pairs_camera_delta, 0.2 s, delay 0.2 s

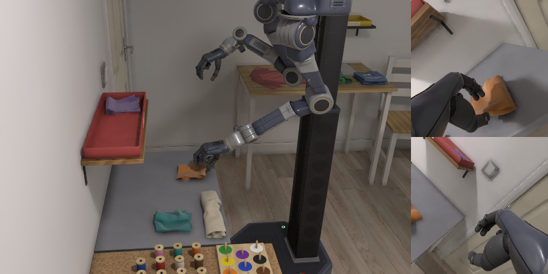R 7 -270 1937, -25 90 35, -90 -9 -42, 40, tips 15 19 124, 24 74 125, 6 74 125, -10 41 66, -21 39 60. L -9 114 1790, -38 83 40, 92 33 19, 32, tips 15 -23 124, 23 -70 126, 6 -70 126, -10 -40 66, -21 -39 60. Base. Camera 942, 0 -90 -44

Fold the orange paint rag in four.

R: position x=+0 y=+0 z=+0 grip=-1 thumb thumb_x=+0 thumb_y=+0 thumb_z=+0 index index_x=+0 index_y=+0 index_z=+0 middle middle_x=+0 middle_y=+1 middle_z=+0 ring ring_x=+0 ring_y=+0 ring_z=-1 little little_x=+0 little_y=+0 little_z=+0 | L: position x=+2 y=-15 z=-11 rotation rx=+0.0 ry=+7.2 rz=-0.6 grip=+1 thumb thumb_x=+0 thumb_y=+0 thumb_z=+0 index index_x=+0 index_y=+1 index_z=+0 middle middle_x=+0 middle_y=+1 middle_z=+0 ring ring_x=+0 ring_y=+0 ring_z=+0 little little_x=+0 little_y=+0 little_z=+0 | base forward=+0 left=+0 turn_left=+0.0
